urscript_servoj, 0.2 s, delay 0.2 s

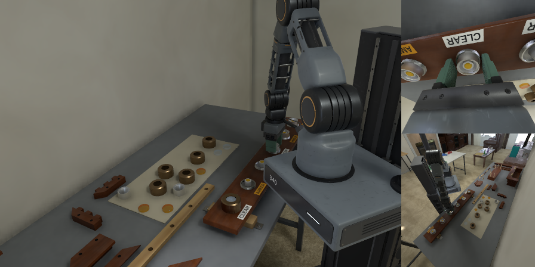R joints 102 40 125 1 15 -52, -10 -342 865, 1 0 -100, 78 63 0, 53. Torso joints 587. Base. Camera 602 584 1474, -29 -85 -45, -93 36 -6
servoj([1.7757, 0.6911, 2.1883, 0.0217, 0.2629, -0.9014])
rq_move(112)
set_torso([0.587])
set_base([0.000, 0.000, 0.0000])

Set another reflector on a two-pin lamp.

servoj([1.6048, 0.5824, 2.2329, 0.0164, 0.3259, -0.7251])
set_base([0.000, 0.000, 0.0003])
